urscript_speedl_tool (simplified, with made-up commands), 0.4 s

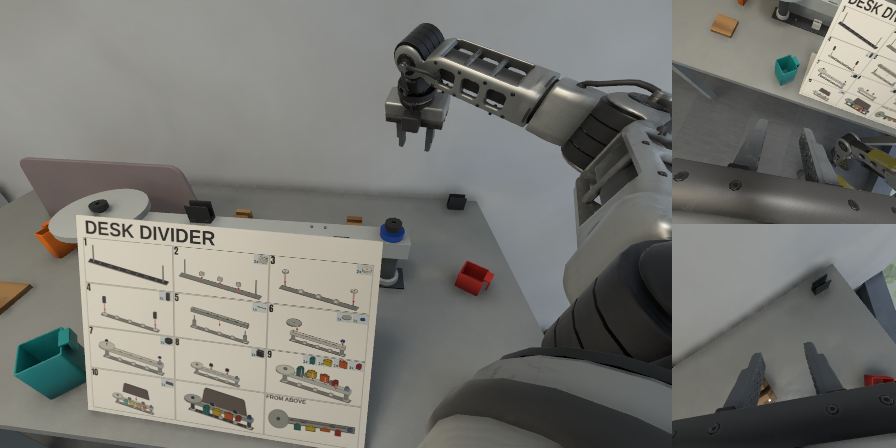R 175 249 612, 21 88 42, 89 0 -45, 47. L -441 185 -17, 0 82 57, 100 0 0, 38. Base. Head -40 38. Camera 1249, 0 62 79, 100 0 0

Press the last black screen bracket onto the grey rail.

right: speedl(in_tool([0.032, 0.081, 0.142, 0.12, 0.14, -0.17]), a=5)
right: rq_move(104)
left: speedl(in_tool([0.000, 0.000, 0.000, 0.00, 0.00, 0.00]), a=5)
left: rq_move(166)
set_base([0.000, 0.000, 0.000])
set_head([0.00, 0.00])
